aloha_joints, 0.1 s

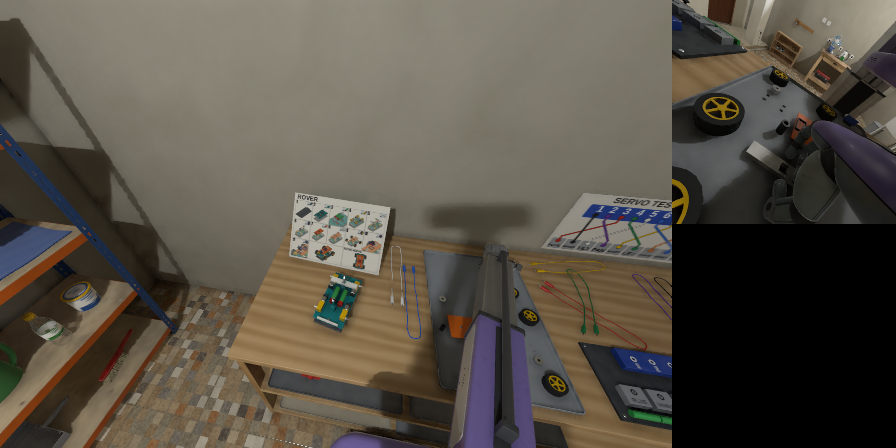R joints 23 76 302 -19 -108 160, 643 -328 804, 0 -12 -99, -100 3 0, 15, tips 17 24 104, 18 72 106, 7 36 86, -9 31 78, -18 32 70. Torso joints 691. Base. Camera 45 184 1680, 75 13 -65, 17 -99 0
[0.395, 1.330, 0.302, -0.327, -1.892, 2.800, 0.16, 0.017, 0.024, 0.104, 0.018, 0.072, 0.106, 0.007, 0.036, 0.086, -0.009, 0.031, 0.078, -0.018, 0.032, 0.070, 0.691, 0.000, 0.000, 0.000]

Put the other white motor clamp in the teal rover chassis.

[0.394, 1.325, 0.303, -0.326, -1.887, 2.802, 0.15, 0.017, 0.024, 0.104, 0.018, 0.072, 0.105, 0.007, 0.036, 0.086, -0.009, 0.031, 0.077, -0.018, 0.032, 0.070, 0.691, 0.000, 0.000, 0.000]
